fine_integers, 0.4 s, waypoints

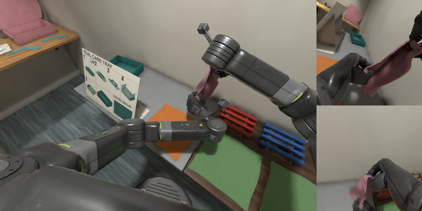R 566 -100 1102, 40 18 -90, 63 -77 13, 0, tips 11 46 121, 17 59 126, 3 59 126, -13 52 122, -28 54 110. L 537 -78 961, 91 -23 -34, -26 -96 -4, 0, tips 17 -47 119, 21 -60 125, 4 -56 123, -13 -56 122, -28 -58 109. Base. Head 14 52. Camera 68 17 1443, 59 15 -79, 24 -97 0
56603,-9975,110212,-28428,-10562,-7018,0,1149,4554,12055,1699,5901,12555,290,5866,12601,-1283,5186,12228,-2793,5385,10962,53728,-7811,96118,24563,-3657,17275,0,1724,-4711,11946,2088,-6017,12484,386,-5643,12310,-1270,-5616,12155,-2764,-5814,10904,0,0,0,2453,9089

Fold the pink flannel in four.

56639,-9915,110187,-28441,-10546,-7016,12,1940,6885,10825,1940,3885,11733,447,4774,12061,-1273,5169,12204,-2702,5470,10963,53783,-7527,96154,24548,-3687,17276,0,1910,-6605,10955,1956,-4103,11793,486,-5043,12110,-1270,-5323,12157,-2759,-5522,10905,-6,-6,-4,2491,9077
